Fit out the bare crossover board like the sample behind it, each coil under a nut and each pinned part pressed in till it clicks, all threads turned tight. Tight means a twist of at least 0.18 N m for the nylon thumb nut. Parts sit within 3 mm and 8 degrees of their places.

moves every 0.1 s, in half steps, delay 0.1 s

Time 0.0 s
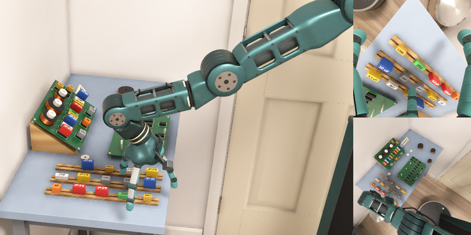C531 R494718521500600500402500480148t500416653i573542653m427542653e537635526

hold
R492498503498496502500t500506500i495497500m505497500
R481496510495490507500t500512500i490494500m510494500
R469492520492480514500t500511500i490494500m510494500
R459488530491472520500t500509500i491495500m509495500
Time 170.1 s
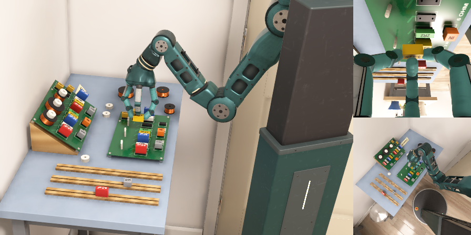C531 R488714605497592462583482448021t500476652i523513651m505497638e552699602

R529530558
R516536530
R503534508
R500520498
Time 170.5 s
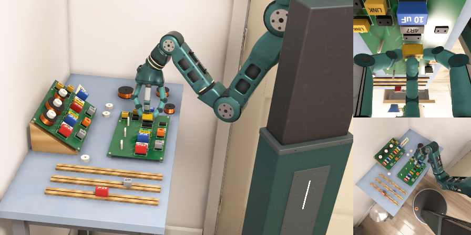C531 R494720616497593462583481447021t500476652i523513651m505497638e558701605

R500506498
R500500500
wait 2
R500502500
R500506500
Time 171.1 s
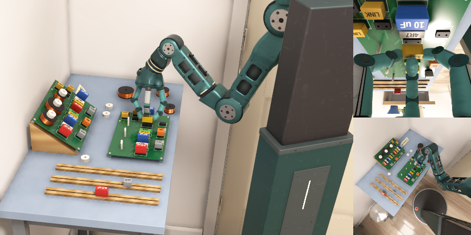C531 R494722615497593463583481447021t500476652i523513651m505497638e559702604

R500510500
R500512500i466482478
R502516500
R502520500
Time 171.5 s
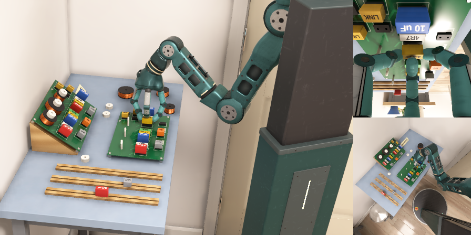C531 R493724615497593463583481447021t500476651i523513651m505497638e560702604

R502528500i465482478m501500499
R502534498t500528485i464481476m502499498
R502532498t500529484i464479475m503498497
R502526498t500531483i462478473m504498496
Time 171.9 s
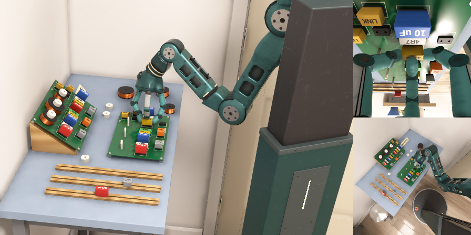C531 R493725615496593463583483447021t500476651i522513651m506496636e561702603

R502516498t500532482i461477472m504498497
R500506500i461477471
R500500500m501499500
R500496500
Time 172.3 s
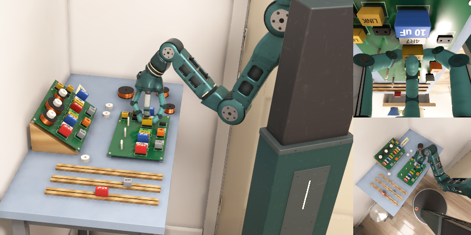C531 R493725615497593463583481447024t500476651i522513651m510494633e561702604

Rt500531483i461478472m498501502
Ri462478473
Rt500530484i463479474m497502502
hold
Rt500522489i471483483m499501501
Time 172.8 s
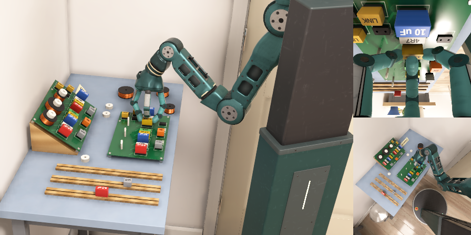C531 R493725615497593463583481447023t500476651i522513651m508495635e561702604

Rt500508497i489494496m501500500
R500500500t500499500i500500501m501499499
Rt500499500i501500500m500500499
Rt500499500i501501500m499501500
R500500500t500499499i501501499m498501500
Rt500495500i504503500m489506506
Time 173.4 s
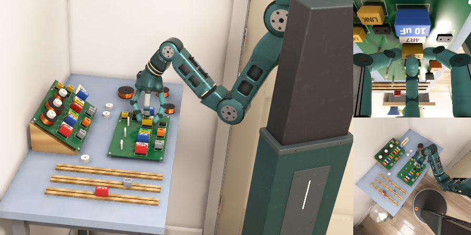C531 R493724615497593463583481447026t500473652i525514652m507496635e561702604

Rt500493500i506503500m477513512
R500496500t500494501m473515514
R500482500t500498501i501501501m477513511
R500468498t500502500i498499500m485509506
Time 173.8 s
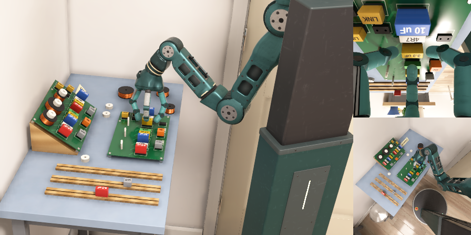C531 R493724615497593463583481447041t500466652i530517652m485509648e560702604

R495458485t500502500
R489456463i498499500m495503502
R482472434
R475492411
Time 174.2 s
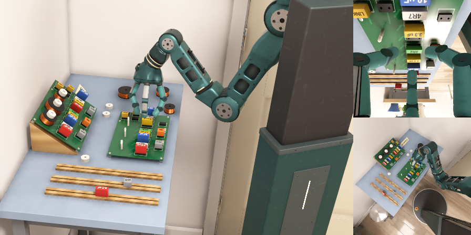C531 R492715610497593463583481447047t500468652i528516652m474515652e556701604

R474504401
R471506400
R472504402
R472502402
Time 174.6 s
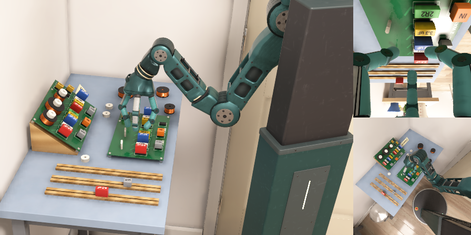C531 R486716589498593463583481447047t500468652i528516653m473516653e553700597

R472502402
R472504402
R474504401
R473502399
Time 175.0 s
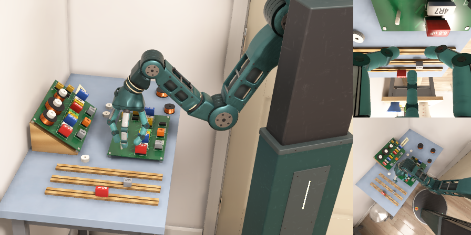C531 R479716567498593463583481447047t500468652i528516653m473516653e549698588

R474502401
R472504402
R472504402
R472502404
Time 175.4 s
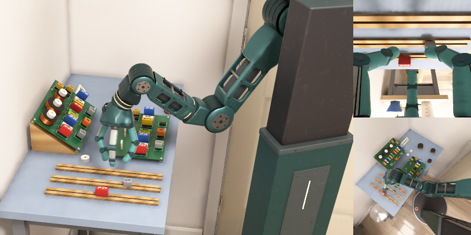C531 R473717546498593463583481447047t500468652i528516653m473516653e543694578

R476502415
R481502430
R487504452
R493506471
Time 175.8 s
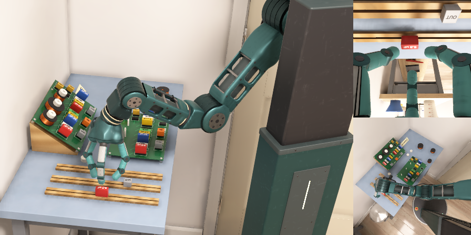C531 R468718528498593463583481447047t500468652i528516653m473516653e538688569

R498506488
hold
R500500500
hold
R500502500
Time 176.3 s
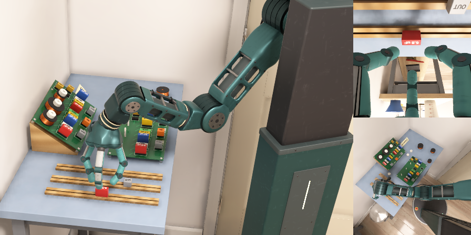C531 R467719526497593463583481447047t500468652i528516653m473516653e537687567

R498514502
R498526502
R500532500
R500530500
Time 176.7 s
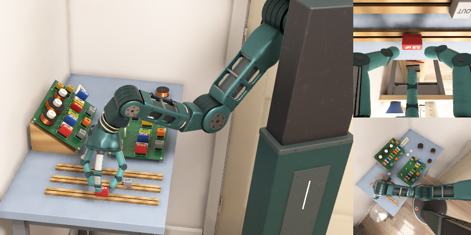C531 R467723526497593463583481447047t500468652i528516653m473516653e538688567

R500518500
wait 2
Rt500502500i498499500m503498500
R500500502t500508500i493496500m508496500
Rt500506500i496497500m501499499
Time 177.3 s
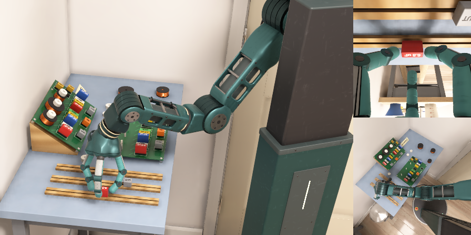C531 R467726526497593463583481447046t500468652i527516653m473516653e539688568

Rt500509497i488493495m512493495
Rt500521490i473484484m526485484
Rt500532482i461477470m538478472
Rt500532481i460477470
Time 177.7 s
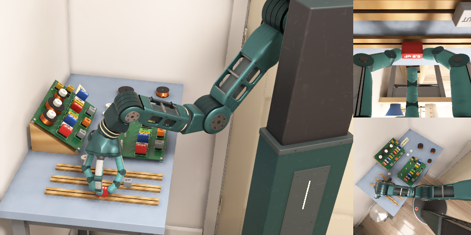C531 R467726526497593463583481447028t500474652i522513652m487508648e539689568

Rt500534480i460477469m514492489
Rt500533481m500500505
R500498500m494503510
R500496500i460477470m496502507
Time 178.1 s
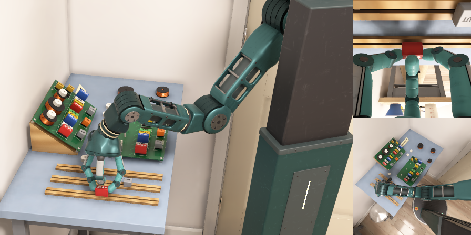C531 R467726526497593463583481447027t500475651i522513651m513492629e539689568

R500490500t500532482i462478472m499501501
R500486500t500529484i466480477m498501501
R500488500t500524488i472483483m493504504
R500492502t500518492i478487489m488507509
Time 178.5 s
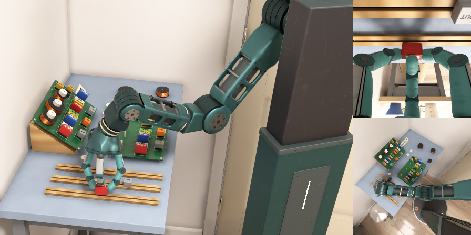C531 R467724526497593463583481447024t500474652i521512651m510494635e538688568

Rt500516493i482489492m486508509
R500498500t500515493i483490492
Rt500518492i479488490m498501501
Rt500523489i472483483m508495494
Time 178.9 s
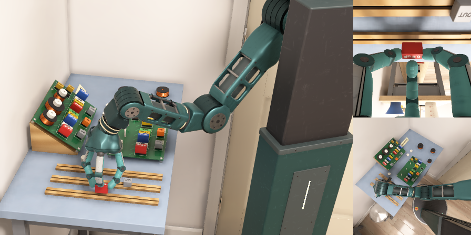C531 R467723526497593463583481447021t500474652i522513652m496502644e538688568

R502498500t500530483i464479474m517490486
R502484500t500531483i463478474
R501468504t500530483i464479474m507496494
R505454515t500528485i464479475m498501503
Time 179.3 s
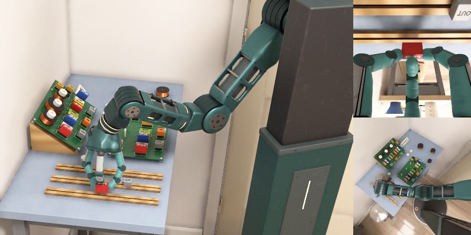C531 R467722526497593463583481447024t500475651i522513652m509495634e538688567

R510450533i465480476m495503506
R518466562t500527486i466480477
R526488587
R531500600t500526487i467481479m499500500
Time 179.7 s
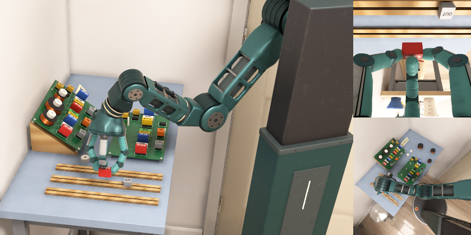C531 R469713533497593463583481447022t500475651i522513652m507496637e537688570

R531500600t500525487
R530500598
R530500598
R530502598
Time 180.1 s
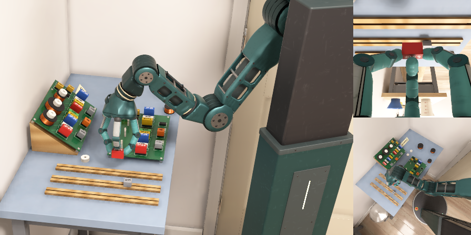C531 R476712555497593462583481447022t500475651i522513652m506496637e543695581

R530502598t500526486i466480477m501500499
R530500598
R530500598
R530500598
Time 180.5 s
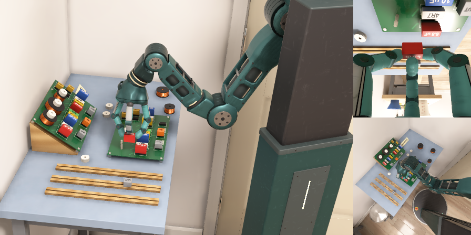C531 R483713576497593462583481447022t500475651i522513652m506496637e549699591

R530500598
R528500596
R527504593
R522518573
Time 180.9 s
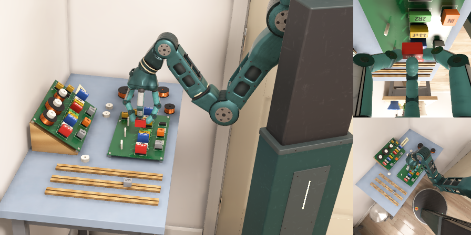C531 R489713597497593462583481447022t500475651i522513652m507496636e553700599

R515534548
R508538523
R501530506
R500516500
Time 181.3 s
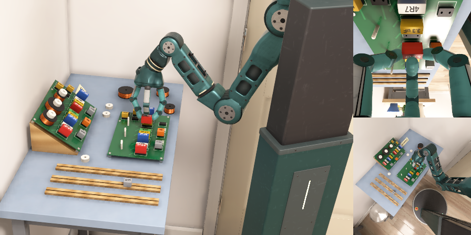C531 R493718609497593462583481447022t500475651i522513652m507496636e558702603

hold
R500500500
hold
hold
R500502500
